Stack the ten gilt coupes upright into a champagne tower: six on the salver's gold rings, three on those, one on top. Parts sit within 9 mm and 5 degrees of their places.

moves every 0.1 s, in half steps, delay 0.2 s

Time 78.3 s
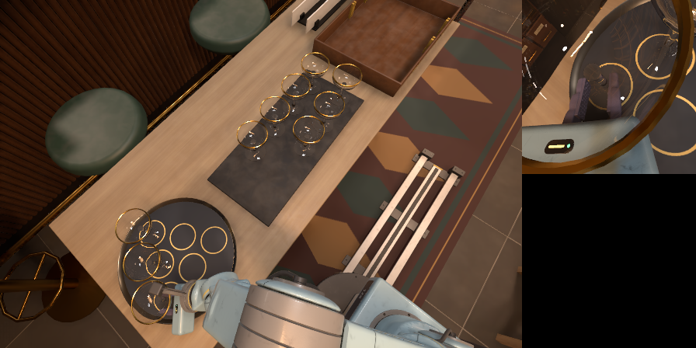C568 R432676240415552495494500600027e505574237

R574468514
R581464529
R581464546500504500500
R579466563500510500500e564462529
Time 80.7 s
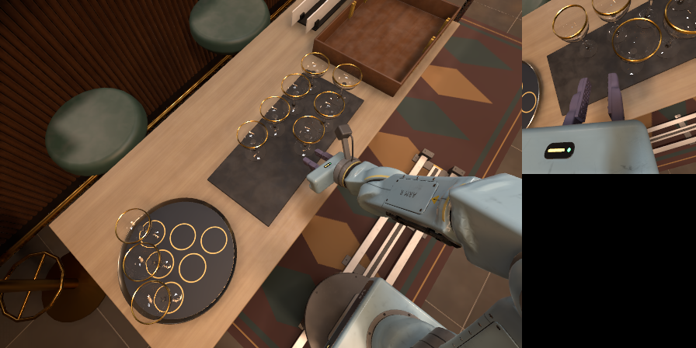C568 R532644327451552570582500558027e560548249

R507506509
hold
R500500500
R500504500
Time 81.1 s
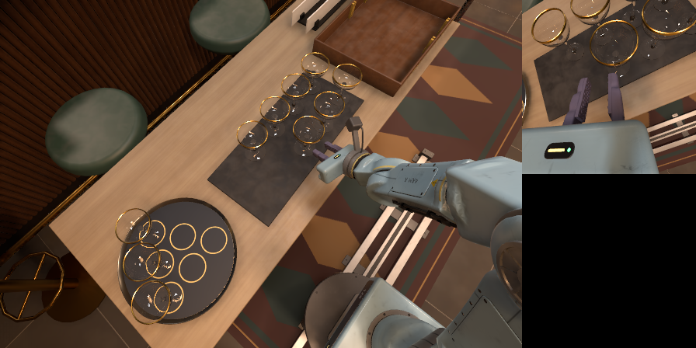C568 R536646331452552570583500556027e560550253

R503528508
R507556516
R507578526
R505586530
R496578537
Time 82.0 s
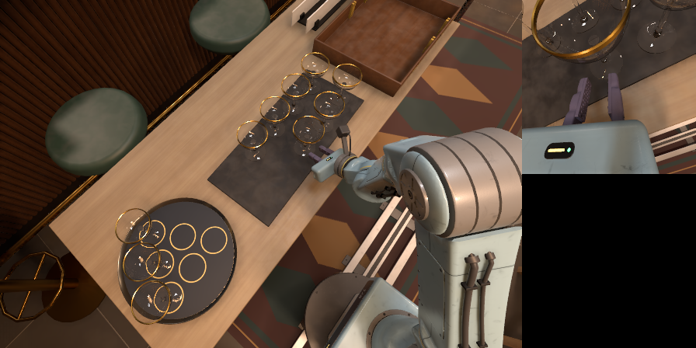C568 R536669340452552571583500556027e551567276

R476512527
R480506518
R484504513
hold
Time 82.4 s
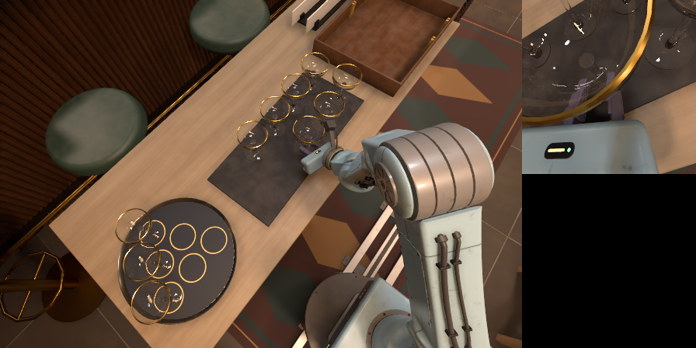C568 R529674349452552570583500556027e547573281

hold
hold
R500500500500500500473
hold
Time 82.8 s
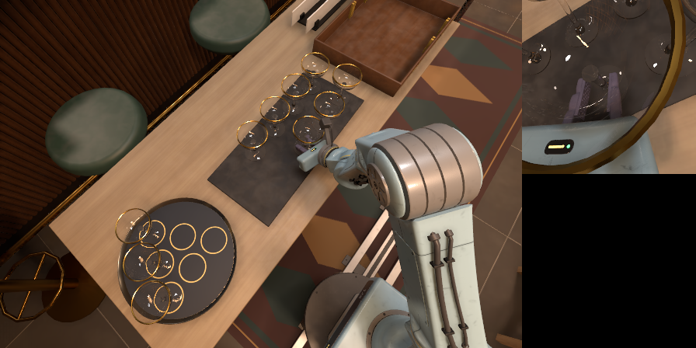C568 R528675350452552570583500556027e546574281

hold
hold
R500500500
hold
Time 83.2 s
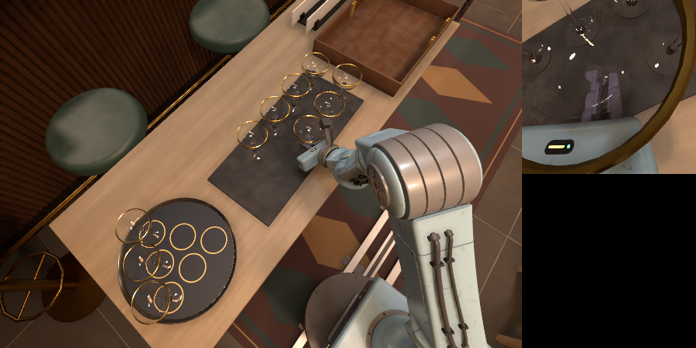C568 R528675350452552570583500556009e546574281

hold
hold
R498476499
R495454496
R484448485500498500500
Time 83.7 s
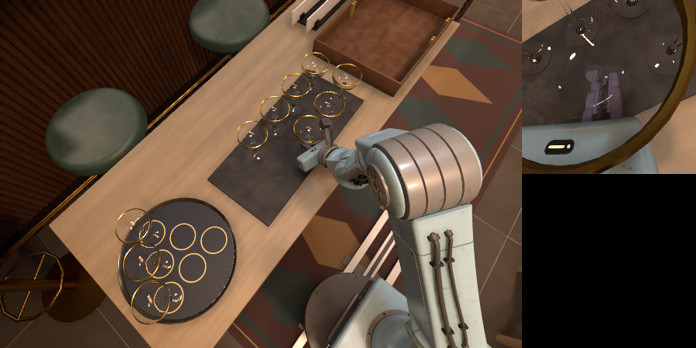C568 R528673350452552570583500556008e546572280

R467456474500496500500
R446466457500490500500
R428476442500482500500
R418484436500476500500
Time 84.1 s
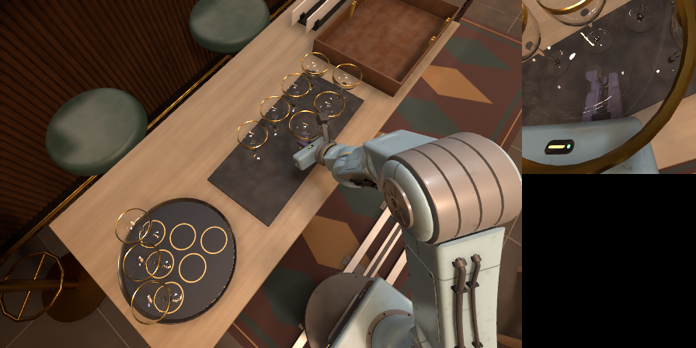C568 R521663344449552568580500560008e546565271

R416490435500474500500
R416496435500474500500
R416498435502474501500e483496483
R416500435500474500500
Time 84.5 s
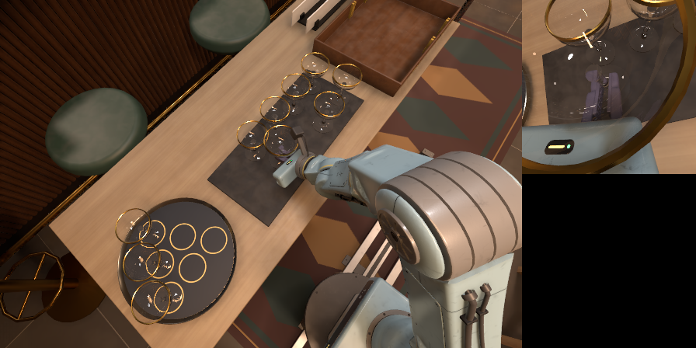C568 R502661330437552558568500573008e541562264

R416502435500472500500
R412502434500472500500
R415504437499474502500
R416504435499474502500
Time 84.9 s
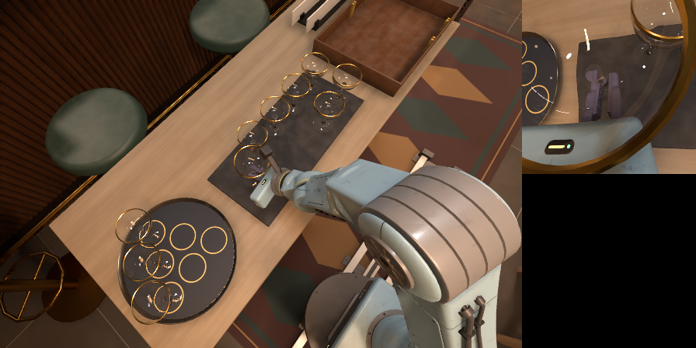C568 R484661316427552544552499586008e536562261

R416504435500474500500
R417502438500474500500
R415504437500474500500
R416508435500478500500
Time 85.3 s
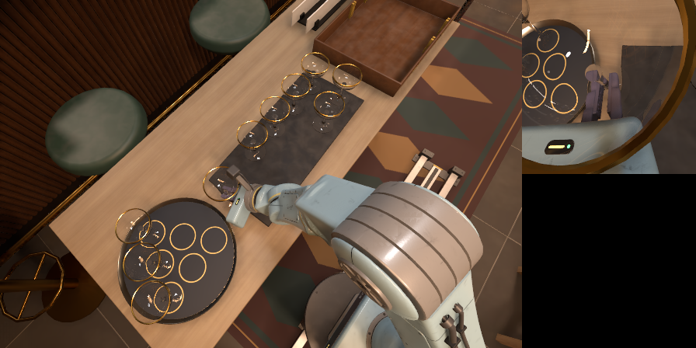C568 R465662302420552529534500594008e530564257

R418508436500482500500
R424512442500488500500e462520487
R432518450
R446522462499498502500
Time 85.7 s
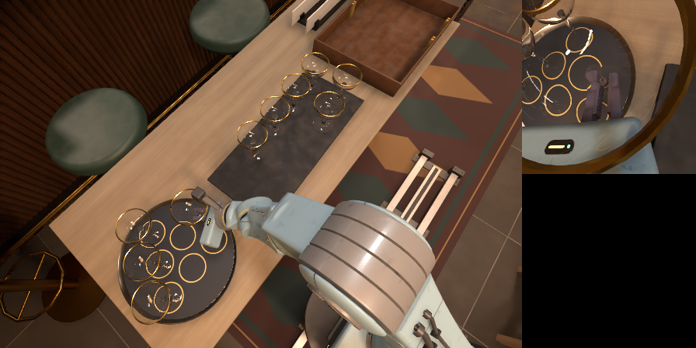C568 R446665289417552518521499598008e521568254

R462524470
R482514486500500500500
hold
hold
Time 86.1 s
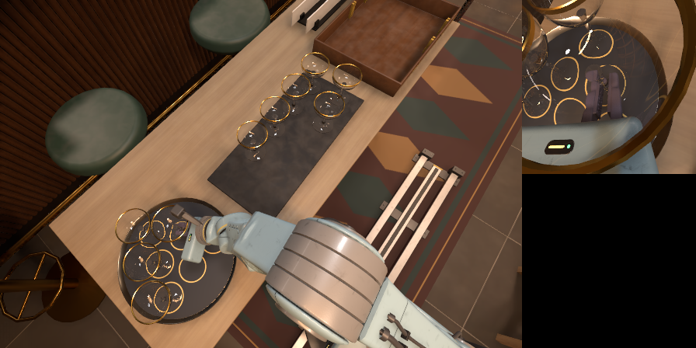C568 R438669282416552517520500598008e514572251

hold
R493510495
R487518490
R488522493
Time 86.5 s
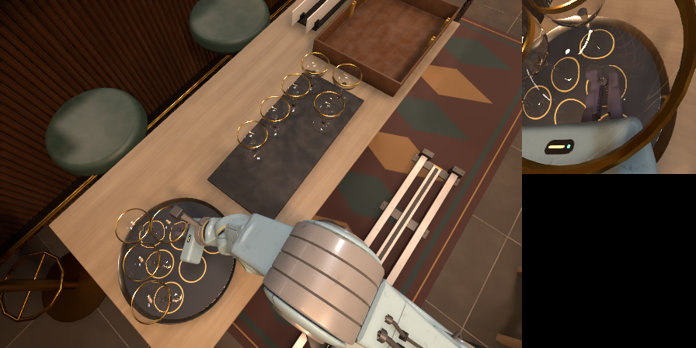C568 R437670282416552517520500598008e513572251

R493520495
R497516497
R499516497
R500510500
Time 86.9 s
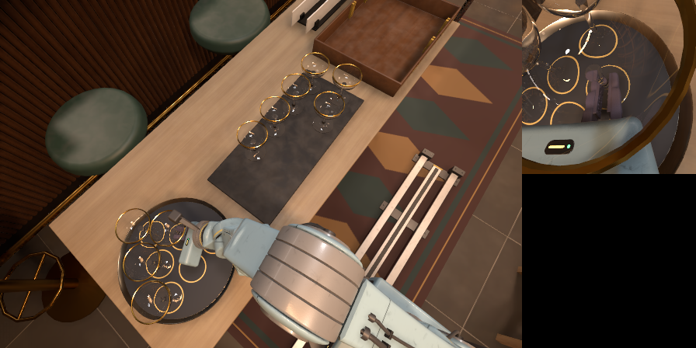C568 R435674281416552517520500598008e510576251

R500508500
hold
R500502500500500500519
hold
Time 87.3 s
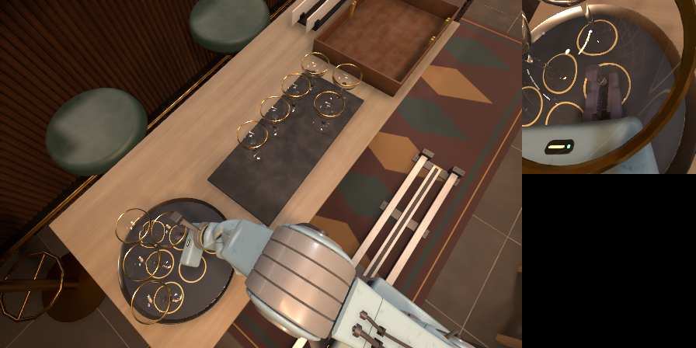C568 R435676281416552517520500598008e509577251

hold
hold
hold
hold
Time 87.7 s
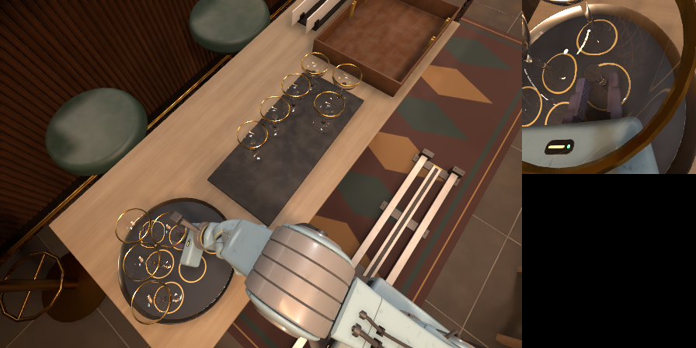C568 R435676281416552517520500598027e509577251

R517496500
R537490499
R557478497
R570468497
R578460509500504500500
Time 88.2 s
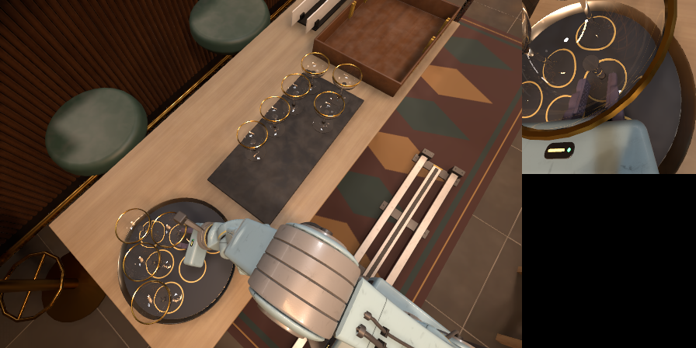C568 R441675280416552517520500598027e512573251

R580456527500508500500
R576454547500514500500
R576454564500520500500
R572454573500524500500
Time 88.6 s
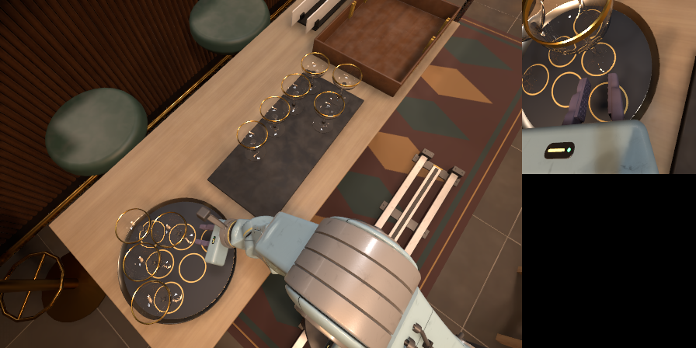C568 R458666284417552521524500597027e524563251

R569454576500526500500e558468501
R569456576500526500500
R569456576500526500500
R567458576500526500500
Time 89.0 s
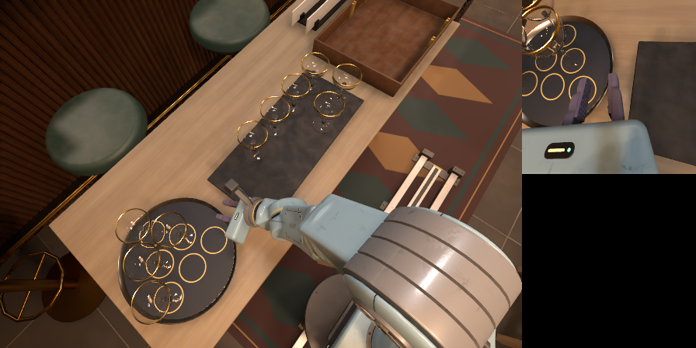C568 R473656300422552535541500591027e537556251

R569460581500528500500
R569468581500526500500
R566476579502524501500
R555496569502516501500
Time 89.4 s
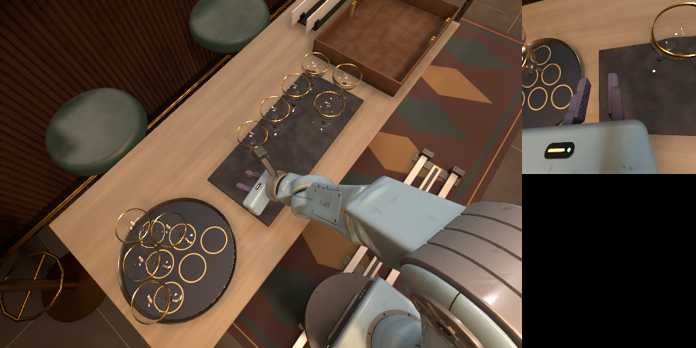C568 R489647317431552550558500581027e545552251

R541514555500510500500
R522514532
R507506509
hold
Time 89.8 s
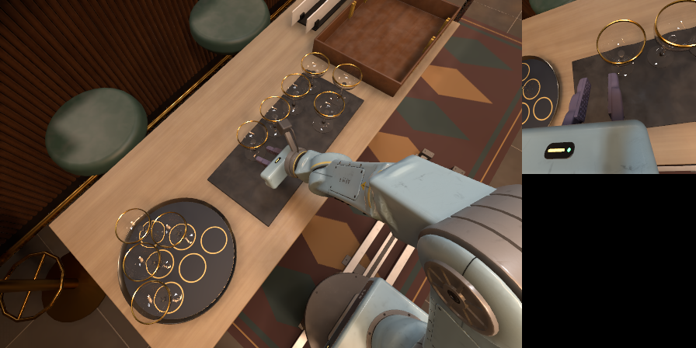C568 R500647330436551557567500574027e547554256

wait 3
R498500499
hold
R498500499
hold
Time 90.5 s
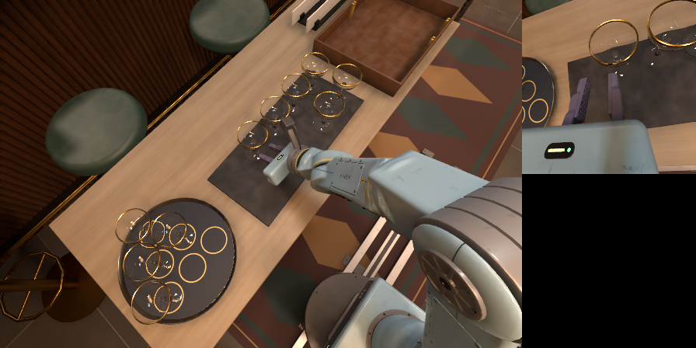C568 R500647330436551557567500574027e547554256

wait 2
R502528507
R504556519
R502578529e471550564
R498582532
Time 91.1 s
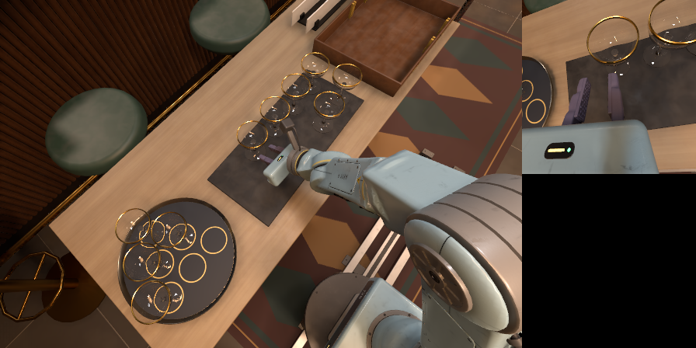C568 R500653332436551557567500574027e544558260

R489578534
R475564536
R467542534
R464530533
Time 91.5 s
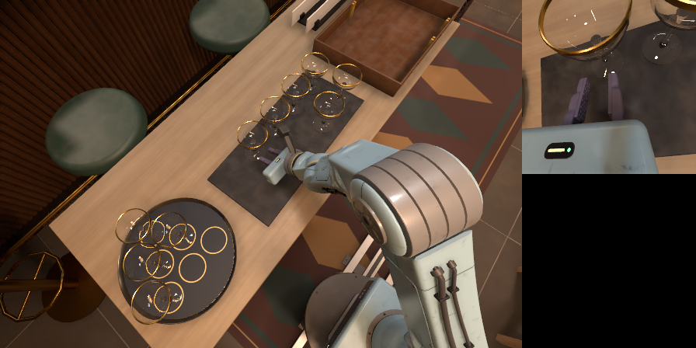C568 R497669340436551557567500574027e537571273

R464518527
R469512520
R477506515
R484504509
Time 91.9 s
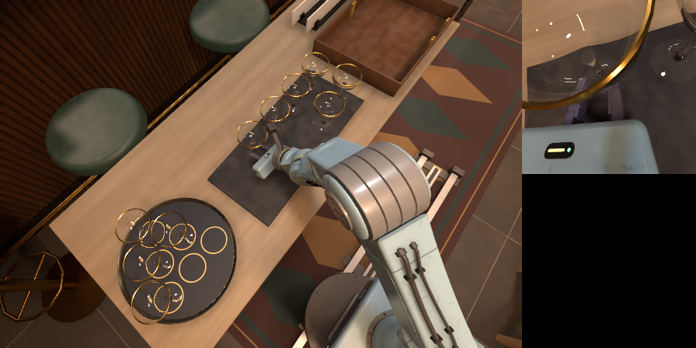C568 R490674346436551557567500574027e532577277

R492502503
hold
hold
R500500500500500500472
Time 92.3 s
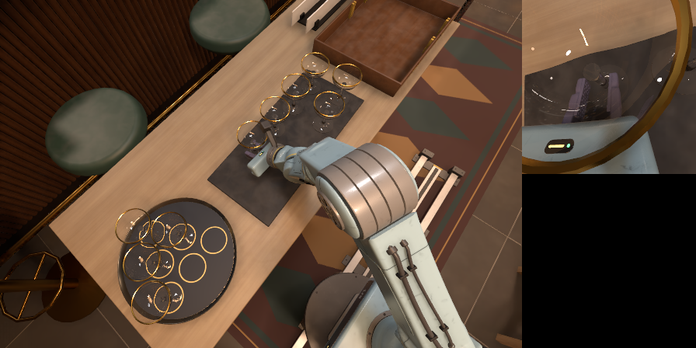C568 R488675347436551557567500574027e530579277

hold
hold
hold
hold
hold
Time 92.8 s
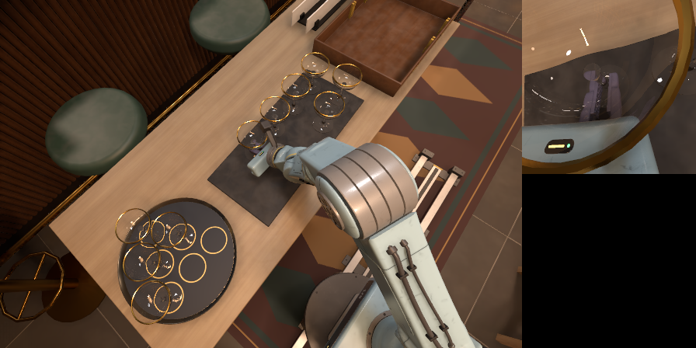C568 R488675347436551557567500574009e530579277

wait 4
R501500503
hold
hold
hold
